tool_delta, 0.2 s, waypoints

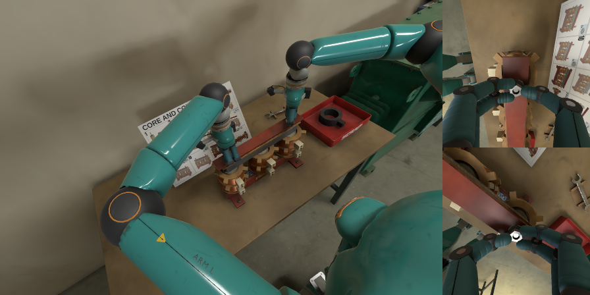R 164 524 521, 0 100 2, 28 -2 96, 8, tips 0 -15 129, 12 13 130, -12 7 131. L -65 525 384, -1 100 -1, -48 1 88, 8, tips 0 15 130, 12 -10 130, -12 -10 130. Base. Camera 755, -12 77 63, 99 16 0

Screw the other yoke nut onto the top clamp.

R501499500499500557492t500504498i500495498m500498499 L499500500500501557492t500497498i500502499m500502499 B500500500
